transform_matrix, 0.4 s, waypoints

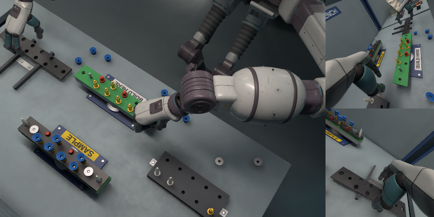R 790 -415 78, 0 0 -100, 100 5 0, 71, tips 22 12 154, 30 104 155, 6 104 155. L 786 162 140, 2 1 -100, -69 72 0, 12, tips 21 -35 153, 23 -81 155, 9 -54 92. Base. Camera 1088 429 1058, -36 -27 -89, -63 78 2
right matrix: -0.047 0.999 -0.002 0.790 0.999 0.047 -0.001 -0.415 -0.001 -0.002 -1.000 0.078; gripper: 0.071; thumb: 0.022 0.012 0.154; index: 0.030 0.104 0.155; middle: 0.006 0.104 0.155
left matrix: -0.719 -0.695 0.019 0.786 -0.695 0.719 0.012 0.162 -0.022 -0.005 -1.000 0.140; gripper: 0.012; thumb: 0.021 -0.035 0.153; index: 0.023 -0.081 0.155; middle: 0.009 -0.054 0.092
base: 0.000 0.000 0.000

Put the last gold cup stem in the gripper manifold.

right matrix: -0.047 0.999 -0.003 0.790 0.999 0.047 -0.002 -0.416 -0.002 -0.003 -1.000 0.078; middle: 0.006 0.103 0.155
left matrix: -0.719 -0.694 0.014 0.821 -0.694 0.719 0.020 0.308 -0.024 0.005 -1.000 0.126; gripper: 0.013
